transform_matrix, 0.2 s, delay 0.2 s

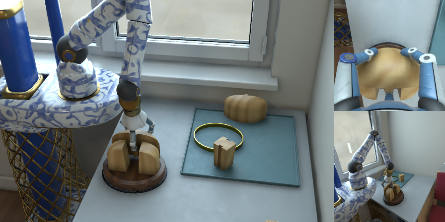R 303 -96 109, 1 26 -97, 88 -46 -12, 66, tips 0 -38 145, 31 20 146, -43 24 146. Base. Camera 663 -1321 1112, -16 80 -57, 98 18 -2
matrix: 0.479 0.878 0.006 0.303 0.848 -0.464 0.257 -0.096 0.228 -0.118 -0.966 0.109; gripper: 0.066; thumb: 0.000 -0.038 0.145; index: 0.031 0.020 0.146; middle: -0.043 0.024 0.146
base: 0.000 0.000 0.000

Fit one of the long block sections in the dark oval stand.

matrix: 0.471 0.882 0.006 0.302 0.857 -0.459 0.232 -0.104 0.208 -0.105 -0.973 0.104; gripper: 0.051; thumb: -0.001 -0.029 0.143; index: 0.012 0.020 0.141; middle: -0.010 0.009 0.135
